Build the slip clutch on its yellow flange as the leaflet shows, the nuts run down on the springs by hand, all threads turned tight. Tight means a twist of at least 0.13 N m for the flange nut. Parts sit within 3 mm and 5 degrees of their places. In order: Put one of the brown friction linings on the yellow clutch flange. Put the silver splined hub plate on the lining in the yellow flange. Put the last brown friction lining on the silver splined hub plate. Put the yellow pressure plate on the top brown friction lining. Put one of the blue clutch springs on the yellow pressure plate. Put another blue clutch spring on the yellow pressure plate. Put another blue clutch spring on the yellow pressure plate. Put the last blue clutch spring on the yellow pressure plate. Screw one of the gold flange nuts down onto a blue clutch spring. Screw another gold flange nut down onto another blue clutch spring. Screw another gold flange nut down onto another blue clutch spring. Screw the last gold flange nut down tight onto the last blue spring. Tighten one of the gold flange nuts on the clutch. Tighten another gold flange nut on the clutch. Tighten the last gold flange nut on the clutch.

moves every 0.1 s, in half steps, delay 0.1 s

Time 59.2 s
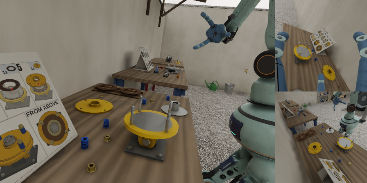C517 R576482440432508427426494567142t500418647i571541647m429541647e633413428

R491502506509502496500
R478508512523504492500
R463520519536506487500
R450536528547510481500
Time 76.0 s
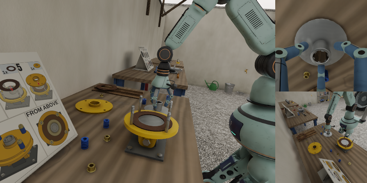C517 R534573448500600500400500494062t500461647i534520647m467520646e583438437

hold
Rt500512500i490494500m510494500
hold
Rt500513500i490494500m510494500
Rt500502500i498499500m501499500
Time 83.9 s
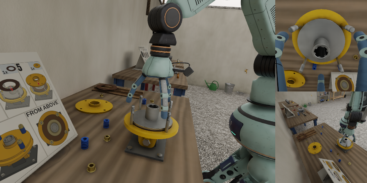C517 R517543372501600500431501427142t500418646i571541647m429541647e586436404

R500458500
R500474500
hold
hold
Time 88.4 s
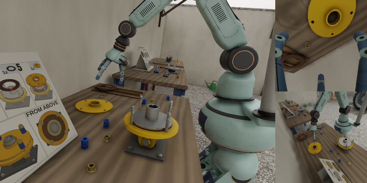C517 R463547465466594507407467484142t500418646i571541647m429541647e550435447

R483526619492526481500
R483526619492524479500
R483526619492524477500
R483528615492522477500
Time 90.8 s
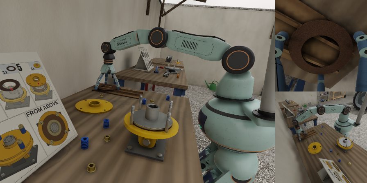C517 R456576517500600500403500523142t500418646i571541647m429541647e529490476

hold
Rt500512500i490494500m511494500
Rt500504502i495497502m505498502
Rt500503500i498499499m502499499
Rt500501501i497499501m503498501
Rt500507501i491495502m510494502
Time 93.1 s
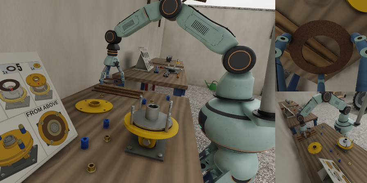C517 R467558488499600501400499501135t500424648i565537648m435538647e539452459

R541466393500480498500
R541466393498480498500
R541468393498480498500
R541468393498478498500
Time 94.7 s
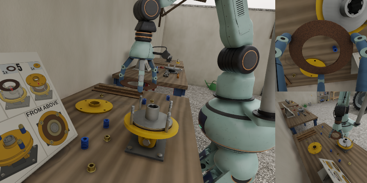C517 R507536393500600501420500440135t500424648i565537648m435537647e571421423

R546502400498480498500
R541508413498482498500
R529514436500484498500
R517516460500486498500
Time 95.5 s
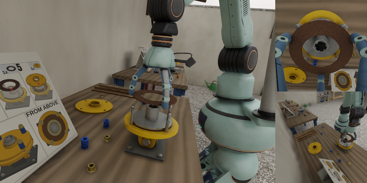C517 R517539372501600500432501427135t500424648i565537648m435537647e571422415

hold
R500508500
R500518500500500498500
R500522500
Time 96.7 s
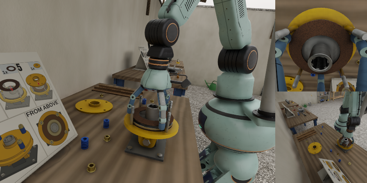C517 R518556372502600500432501427135t500424648i566537648m435537647e561428409

R500504500
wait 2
Rt500506501i493496502m507496502
Rt500501500i500500501m500500501
Rt500498500i502501500m498501500
Rt500496500i503501500m497502500
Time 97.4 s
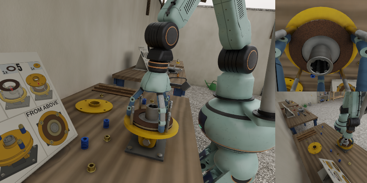C517 R518557372501600500432501427138t500423647i567538648m433538647e561428409

hold
Rt500497500i501501500m498501500
Ri501502500m499501500
Rm499501500
R500490500i501502499
R500472500t500500499i501501499
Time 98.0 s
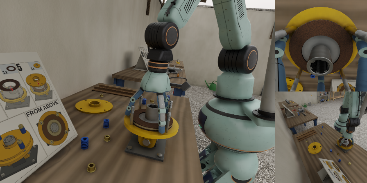C517 R517556372501600500432501427142t500418647i570540647m430541647e562428409

R500450500
R502430502m499500500
R502430502
R500444500
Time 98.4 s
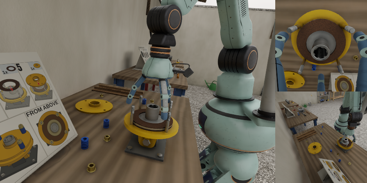C517 R518543372501600500432501427142t500418646i571541647m429541647e569423414

R498466500
hold
R500498500
hold
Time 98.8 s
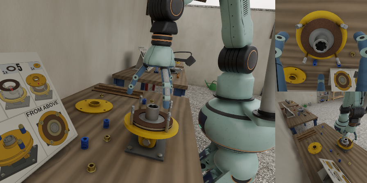C517 R517538372501600500432501427142t500418646i571541647m429541647e571422415

hold
R490492512499506504500t500512500i490494500m511494499
R477486529500514510500t500513500
R459486552499520516500t500511500i490494500m509495499
R442492570496522521500t500507500i491495499m509495499
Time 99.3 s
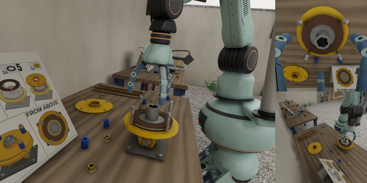C517 R514536376496600500427497432125t500430647i562535647m439535647e573420419

R432502582494524523500t500505500i490495500m511494500
R425512587495526525500t500505500i490494500m511494500
R423522588494526521500t500506500i489494500m511494500
R423528588493526516500t500507500i490494500m511494500
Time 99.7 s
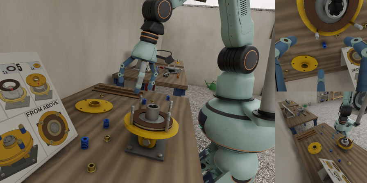C517 R498537394479598497417481447104t500437647i551529647m450529646e571420425

R422534584494526509500t500508500i491495500m505497500
R422538582493526503500t500508500i496497500m504497500
R420538584493526497500t500509500i497498500m503498500
R418538584496526491500t500509500
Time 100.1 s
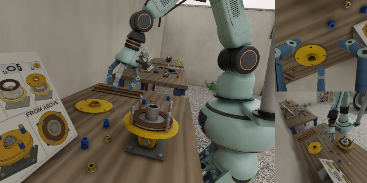C517 R480545413474597496409474466084t500446647i542524647m458524646e559427429

R418538582499524482500t500499500i495497500m505498500
R422538582500524478500t500503500i490495499m510495499
R427536577500524476500i498499500m503499500
R435534567502520477500t500509499i494497499m506496499
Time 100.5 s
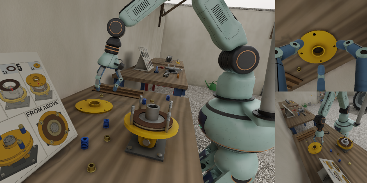C517 R463553431488599498402488484071t500451647i535520646m465521646e540443435

R454532549503516483500t500502500i505503501m495503501
R473526529502514491500i505503500
R488514512
R496504503502502500500
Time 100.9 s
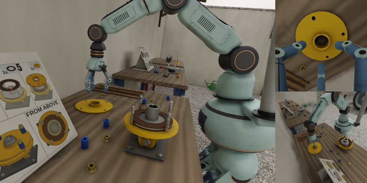C517 R454560441500600500400500496073t500455647i538522647m462522647e531455438

hold
hold
hold
hold
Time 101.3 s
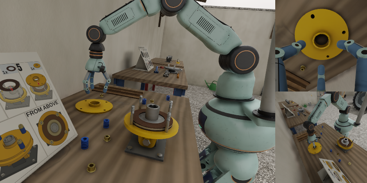C517 R454560441500600500400500496076t500454647i540523646m461523647e531455438

hold
R500500498
hold
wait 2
R500518500
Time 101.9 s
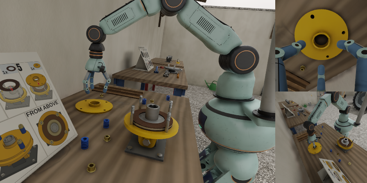C517 R454560440500600500400500496076t500454647i540523646m461523647e531455438

R500540498
R500558498
R500566498
R502558498
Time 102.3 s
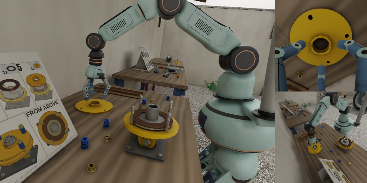C517 R454571440500600500400500496076t500454647i540523646m461523647e528461438

R500540500
R500520500
R500506500
hold
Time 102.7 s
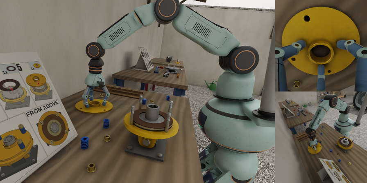C517 R454577440500600500400500496076t500454647i540523646m461523647e526464438

hold
Rt500512500i490494500m510494500
hold
Rt500512500i490494500m511493500
Rt500511500i490494500m511494499
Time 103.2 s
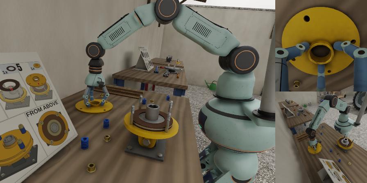C517 R454577440500600500400500496056t500464647i531518647m469518647e526464438

Rt500507498i493496498m508495497
Rt500520492i478487490m525485488
Rt500532483i464479477m538477475
Rt500536482i461477474m541475472
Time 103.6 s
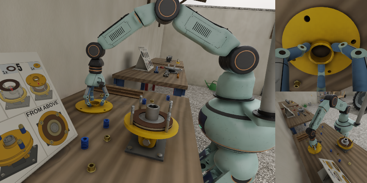C517 R454577440500600500400500496050t500467646i528516646m471518646e526464438

R500490500t500535482i462478475
R500476500
R498462500t500534483
R500452500
R502454500
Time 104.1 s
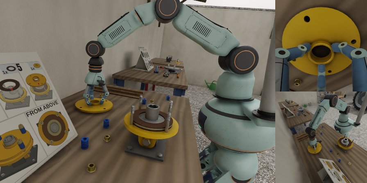C517 R454573440500600500400500496050t500467646i528516646m472518646e528461438

R500470500
hold
R502492500
R502490500
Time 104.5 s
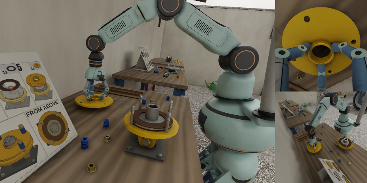C517 R454570440500600500400500496050t500467646i528516646m472518646e528460438

R505482495500496500500m539474472
R512468488500490500500
R524450475500486500500
R537434460500482500500
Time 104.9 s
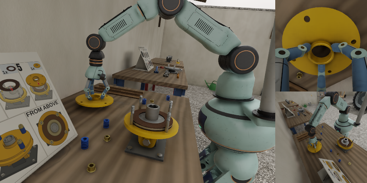C517 R456566438500600500400500491050t500467646i528517646m471518646e531455436

R549424448500478500500
R556418441500474500500
R562418438500472500500
R563420435500472498500
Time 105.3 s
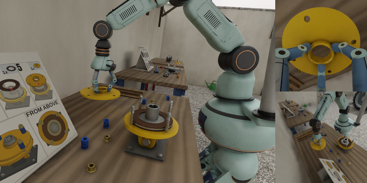C517 R466551426499600500404499474050t500467646i528517646m471518646e543440431

R566426431500468498500
R568430428500464498500
R571442424500458498500
R574456419498452498500m539473472
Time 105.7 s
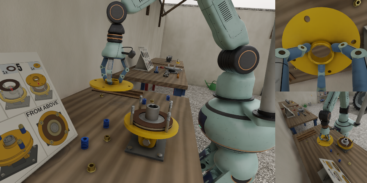C517 R481537411500600501413500450050t500467646i528517646m471518646e557428426

R576470419498452498500
R576484419500454498500
R578492416500454500500
R578496416500458500500
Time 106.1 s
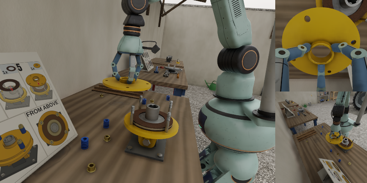C517 R500533390499600500441500420050t500467646i528517646m471517646e567422421

R575498421500464500500
R568500426500468498500
R554502441498472498500
R535506461498478500500
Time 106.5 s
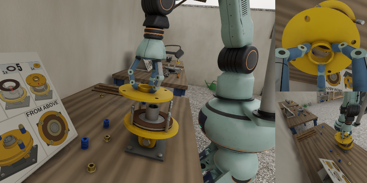C517 R515535374499600500463500407050t500467646i528517646m471517646e573421417

R519504480500486500500
hold
hold
hold
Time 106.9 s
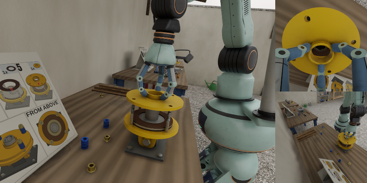C517 R518536372499600501469500405050t500467646i528517646m471517646e573421416

R502492500
R502498500
R502506500500498500500
R500510500500496500500
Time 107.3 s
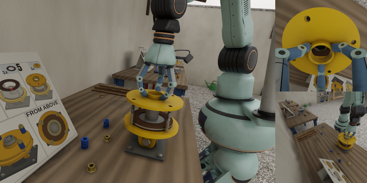C517 R518538372499600500469500405050t500467646i528517646m471517646e572421415

R500510500
R500506502
hold
hold
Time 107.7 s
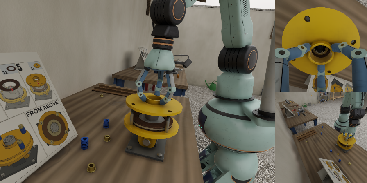C517 R518541372499600501470500404050t500467646i527517646m471517646e570422414

hold
hold
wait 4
R502504502
R502518502
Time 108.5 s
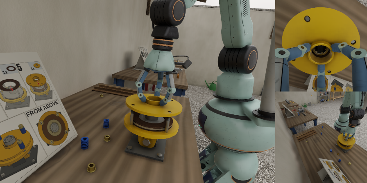C517 R518542372499600500470500404050t500467646i527517646m471517646e570422414

R500528500
R500534500
R500528500
R500518502
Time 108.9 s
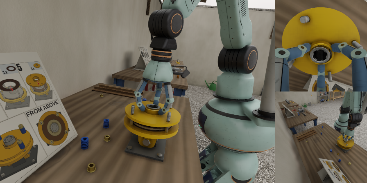C517 R518551372500600501470500405050t500467646i527517646m471517646e565425411

R502504502i464477476m539472472
hold
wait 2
R500500502t500518494i480487491m522484490
Rt500501500i499500500m501500500
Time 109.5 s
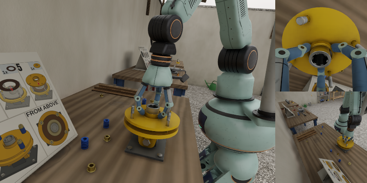C517 R518552372499600500470500405050t500467646i528516646m471517646e565426411

R500498500t500498500i502501500m498501500
Rt500496500i503502500m497502500
Rt500493500i506503500m494503500
Rt500493500i507503500
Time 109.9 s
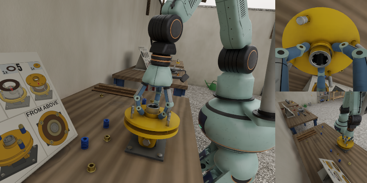C517 R518552372499600500470500405057t500463646i530518646m468519647e565426411

Rt500496500i505502500
Rm499501500
R500490500
R502474500
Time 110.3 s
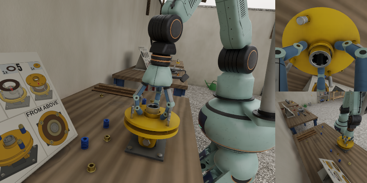C517 R518552372499600500470500405068t500458647i536521646m464521647e565426411

R498450500
R493428497498498502500
R471430485497492505500
R433454468494486511500
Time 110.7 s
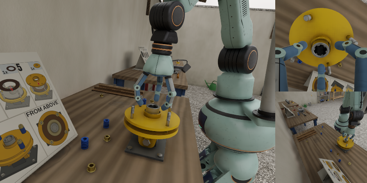C517 R517540371498600499472499404068t500458647i536521646m464521647e571422415

R405482459492482514500
R394498457492480514500
R396514464496480509500
R397534472500480502500
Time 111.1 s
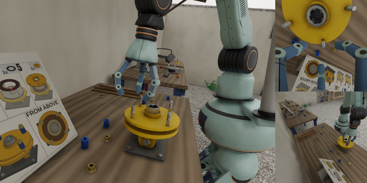C517 R496536362490599494486492401068t500458647i536521646m464521647e560429409

R403554481503480495500
R410570488507482493500
R422578494508486490500
R436580498506488491500
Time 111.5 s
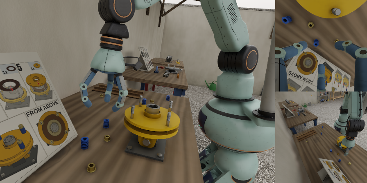C517 R476548359495600497500497400068t500458647i536521646m464521647e542448401

R455568498505490495500
R473550499504494497500
R488530500
R496512501
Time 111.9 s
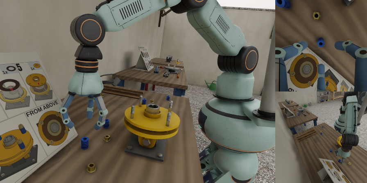C517 R467562358500600500506500400068t500458647i536521646m464521647e535460398

R500504500
R500500500500498500500
R500500500
hold
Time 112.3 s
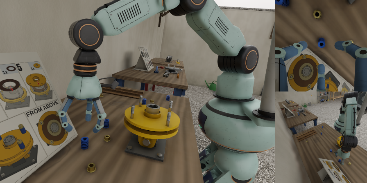C517 R467562358500600500506500400068t500458647i536521646m464521647e535461398

R502510500t500512500i490494501m510494500
R502524500
R502540500t500512500i490494500m511493500
R502548500t500504499i494497498m506496498
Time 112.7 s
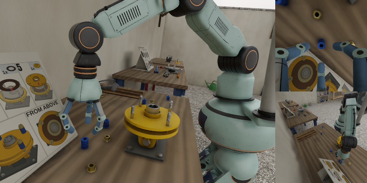C517 R467566358500600500506500400049t500468647i528516647m472517647e534463397

R502548498t500515495i481489492m520488492
R500538500t500506498i492496497m508495497
R500524500t500516494i482489491m519489491
R500510500t500494503i508505504m491505504
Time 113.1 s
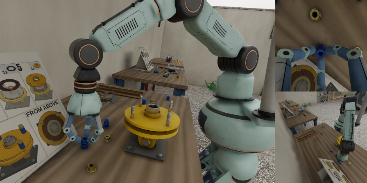C517 R468575358500600500506500400021t500479644i515509642m485508643e532467396

Rt500492504i510506505m489506505
Rt500491504i512507506m487508506
Rt500496501i505503502m494503502
Rt500499500m499501500
